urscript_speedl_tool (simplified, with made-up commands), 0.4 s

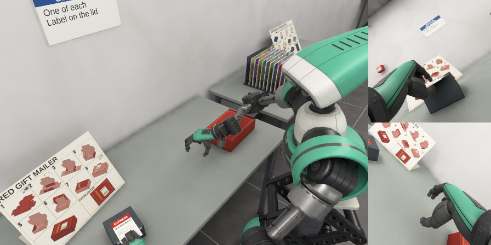R 11 780 849, -24 97 9, -92 -25 30, 62, tips 15 8 124, 24 85 125, 6 85 126, -10 40 66, -21 39 60. L -236 850 489, -52 46 72, 26 89 -38, 5, tips 15 -32 124, 16 -61 126, 6 -43 75, -10 -40 66, -22 -39 60. Base. Camera 930, -3 59 81, 100 6 0

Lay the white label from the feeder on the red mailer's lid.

right: speedl(in_tool([0.000, 0.000, 0.000, 0.00, 0.00, 0.00]), a=5)
right: rq_move(90)
right: set_thumb([0.000, 0.000, 0.000])
right: set_index([0.000, 0.000, 0.000])
right: set_middle([0.000, 0.000, 0.000])
right: set_ring([0.000, 0.000, 0.000])
right: set_little([0.000, 0.000, 0.000])
left: speedl(in_tool([0.000, 0.000, 0.000, 0.00, 0.00, 0.00]), a=5)
left: rq_move(255)
left: set_thumb([-0.002, -0.012, 0.000])
left: set_index([0.003, 0.018, 0.001])
left: set_middle([0.000, 0.000, 0.000])
left: set_ring([0.000, 0.000, 0.000])
left: set_little([0.000, 0.000, 0.000])
set_base([0.000, 0.000, 0.000])
